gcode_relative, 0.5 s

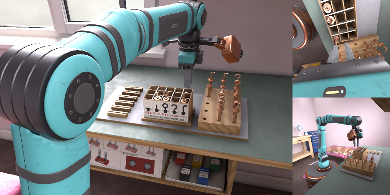R 713 -186 174, 0 0 -100, 100 -9 0, 22. Base. Camera -89 -241 613, 82 21 -53, 21 -98 -6

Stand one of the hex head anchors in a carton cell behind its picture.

G91 G1 X80.6 Y-55.1 Z-4.9
